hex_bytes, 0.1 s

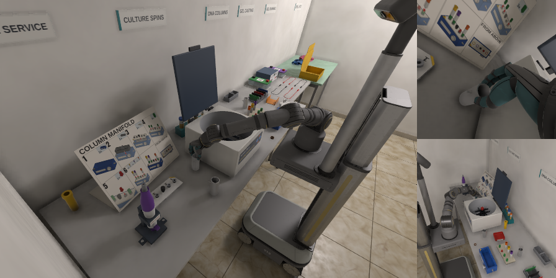R -29 668 743, 0 100 -1, -67 1 74, 31, tips 13 17 104, 18 59 106, 4 61 105. Base. Camera 1517, 3 60 80, 100 -5 0

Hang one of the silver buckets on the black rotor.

80180079A800800800CD4800800800800800800800800800800800800
